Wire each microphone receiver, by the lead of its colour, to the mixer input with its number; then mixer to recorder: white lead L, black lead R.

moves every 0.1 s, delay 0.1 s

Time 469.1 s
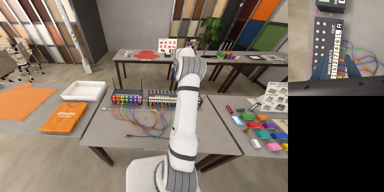C543 R573616430517599503513500401040e547544339

B527499481
B534499476
R502500500 B539498473
B542498469
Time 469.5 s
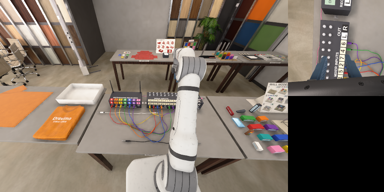C543 R573616430517599503513500401040e547544339

B544497468
R500499500 B544496470
B544495473
B541495478
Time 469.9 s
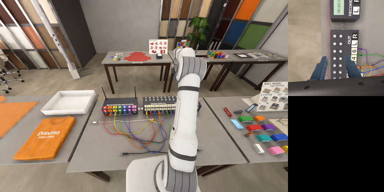C543 R574616430517599503513500401040e547544338

B537494485
R499500499 B531493493
B525492501
B517491506
